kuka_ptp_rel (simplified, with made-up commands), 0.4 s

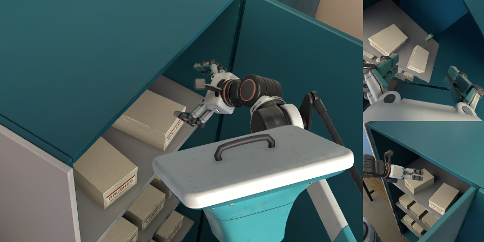R joints 19 -35 86 29 47 108, 454 -53 345, 76 10 -64, 47 -77 43, 120. Torso joints 362. Camera -309 641 1453, 48 -43 -76, -59 -80 7

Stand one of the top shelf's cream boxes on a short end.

PTP_REL {A1 -9.16, A2 5.80, A3 7.18, A4 -23.37, A5 0.93, A6 10.16}
GRIP(97.9)
